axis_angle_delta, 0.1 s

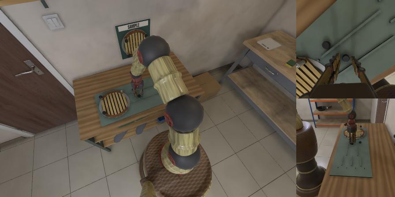R 594 2 41, 0 0 -100, -60 -80 0, 40. Camera 41 164 938, 46 -21 -86, -41 -91 0

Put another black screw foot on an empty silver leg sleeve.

position: -0.1 0.0 -0.9; rotation: 0.15 -0.99 0.02 0.3
